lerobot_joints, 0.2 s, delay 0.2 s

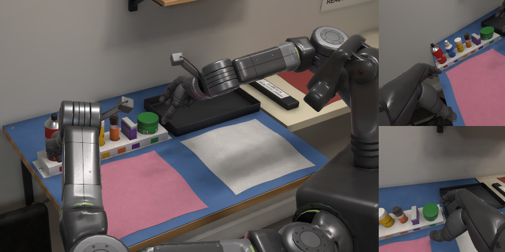R joints 122 28 -97 102 55 -87 135, 642 -81 109, 43 33 -84, 65 -76 4, 73, tips 15 3 124, 24 91 126, 6 91 126, -10 41 66, -22 39 59. L joints 114 57 -80 97 89 -69 30, 594 235 121, -4 -18 -98, -96 27 -1, 96, tips 15 12 123, 21 -106 124, 4 -106 125, -13 -107 122, -28 -104 102. Torso joints 125. Base. Camera -199 911 880, 52 -67 -53, -77 -64 5
{"right_j1.pos": 121.8, "right_j2.pos": 27.8, "right_j3.pos": -97.4, "right_j4.pos": 101.9, "right_j5.pos": 54.9, "right_j6.pos": -86.6, "right_j7.pos": 135.5, "right_grip.pos": 76, "right_thumb_x.pos": 15.4, "right_thumb_y.pos": 2.7, "right_thumb_z.pos": 124.4, "right_index_x.pos": 24.1, "right_index_y.pos": 90.7, "right_index_z.pos": 125.7, "right_middle_x.pos": 6.0, "right_middle_y.pos": 90.9, "right_middle_z.pos": 125.6, "right_ring_x.pos": -9.9, "right_ring_y.pos": 40.8, "right_ring_z.pos": 66.3, "right_little_x.pos": -21.7, "right_little_y.pos": 39.5, "right_little_z.pos": 59.0, "left_j1.pos": 114.4, "left_j2.pos": 57.4, "left_j3.pos": -80.4, "left_j4.pos": 97.3, "left_j5.pos": 89.3, "left_j6.pos": -68.8, "left_j7.pos": 29.7, "left_grip.pos": 100, "left_thumb_x.pos": 15.1, "left_thumb_y.pos": 12.0, "left_thumb_z.pos": 123.1, "left_index_x.pos": 21.1, "left_index_y.pos": -105.7, "left_index_z.pos": 124.2, "left_middle_x.pos": 4.0, "left_middle_y.pos": -106.2, "left_middle_z.pos": 125.3, "left_ring_x.pos": -12.5, "left_ring_y.pos": -106.9, "left_ring_z.pos": 121.5, "left_little_x.pos": -28.1, "left_little_y.pos": -104.4, "left_little_z.pos": 102.2, "t1.pos": 125.1, "forward.pos": 0.0, "left.pos": 0.0, "turn_left.pos": 0.0}

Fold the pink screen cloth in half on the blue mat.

{"right_j1.pos": 126.0, "right_j2.pos": 22.8, "right_j3.pos": -94.9, "right_j4.pos": 105.0, "right_j5.pos": 65.3, "right_j6.pos": -91.9, "right_j7.pos": 122.2, "right_grip.pos": 77, "right_thumb_x.pos": 15.4, "right_thumb_y.pos": 2.8, "right_thumb_z.pos": 124.5, "right_index_x.pos": 24.1, "right_index_y.pos": 91.1, "right_index_z.pos": 125.6, "right_middle_x.pos": 6.0, "right_middle_y.pos": 91.1, "right_middle_z.pos": 125.6, "right_ring_x.pos": -9.9, "right_ring_y.pos": 40.8, "right_ring_z.pos": 66.4, "right_little_x.pos": -20.8, "right_little_y.pos": 39.5, "right_little_z.pos": 59.3, "left_j1.pos": 111.9, "left_j2.pos": 55.4, "left_j3.pos": -85.7, "left_j4.pos": 103.2, "left_j5.pos": 79.2, "left_j6.pos": -65.7, "left_j7.pos": 30.7, "left_grip.pos": 100, "left_thumb_x.pos": 15.1, "left_thumb_y.pos": 12.0, "left_thumb_z.pos": 123.1, "left_index_x.pos": 21.1, "left_index_y.pos": -105.7, "left_index_z.pos": 124.2, "left_middle_x.pos": 4.0, "left_middle_y.pos": -106.2, "left_middle_z.pos": 125.3, "left_ring_x.pos": -12.5, "left_ring_y.pos": -106.9, "left_ring_z.pos": 121.5, "left_little_x.pos": -28.1, "left_little_y.pos": -104.4, "left_little_z.pos": 102.2, "t1.pos": 125.8, "forward.pos": 0.1, "left.pos": -0.1, "turn_left.pos": 0.0}
